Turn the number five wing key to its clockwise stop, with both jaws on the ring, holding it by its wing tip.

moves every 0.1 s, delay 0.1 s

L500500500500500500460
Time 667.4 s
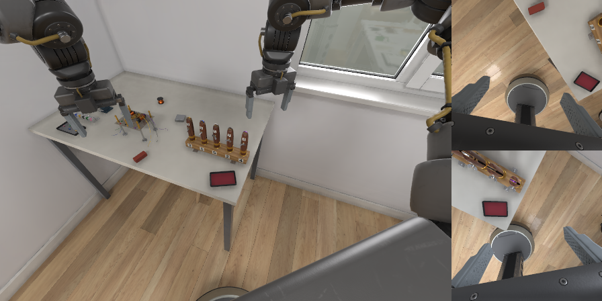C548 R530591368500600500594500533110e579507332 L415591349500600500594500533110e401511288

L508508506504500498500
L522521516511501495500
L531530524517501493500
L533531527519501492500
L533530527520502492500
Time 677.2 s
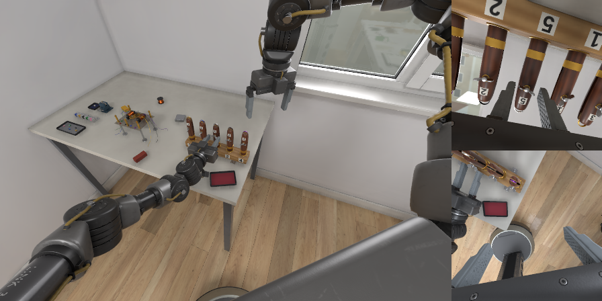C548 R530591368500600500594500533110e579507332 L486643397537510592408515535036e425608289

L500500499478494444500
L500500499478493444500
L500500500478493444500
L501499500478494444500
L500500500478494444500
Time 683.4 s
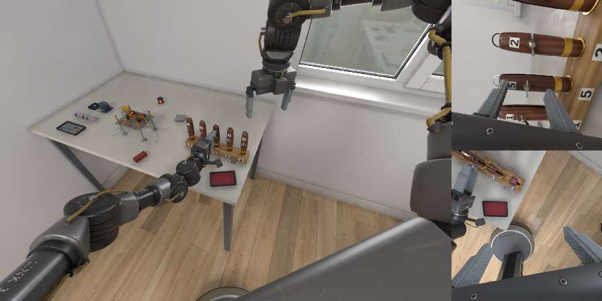C548 R530591368500600500594500533110e579507332 L485643396537510593485599495056e423605290

L487490466e459492495
L484485460
L484484459
L488487469
L494494484
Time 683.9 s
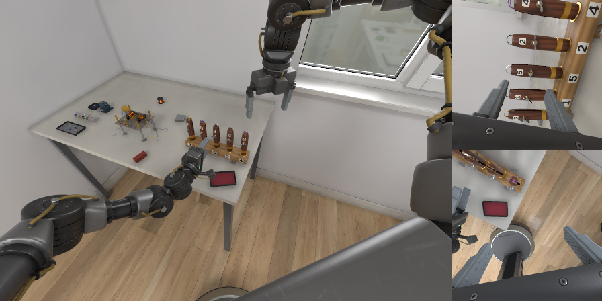C548 R530591368500600500594500533110e579507332 L479638379536510593485599495056e404603287

hold
hold
hold
hold
hold
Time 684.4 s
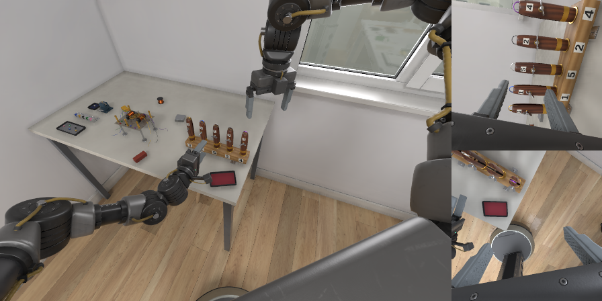C548 R530591368500600500594500533110e579507332 L477637375537510593485599495056e400602286

hold
hold
hold
R500500500
hold
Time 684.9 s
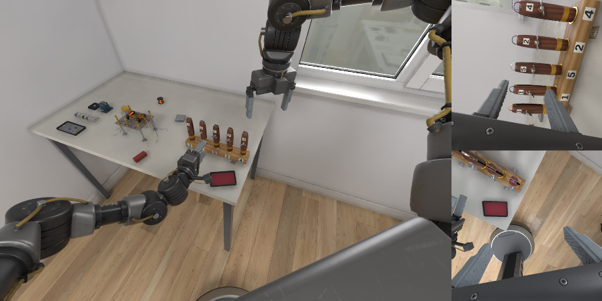C548 R530591368500600500594500533110e579507332 L477637375537510593485599495056e400602286

hold
hold
hold
hold
hold
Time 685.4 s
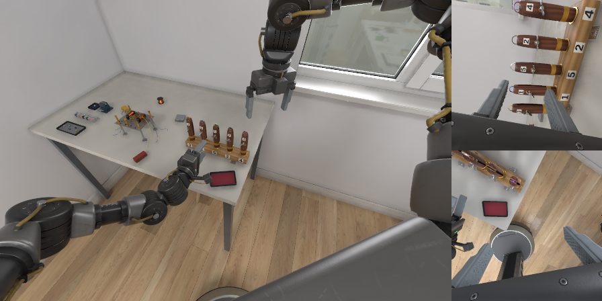C548 R530591368500600500594500533110e579507332 L477637376537510593485599495056e400602286

done
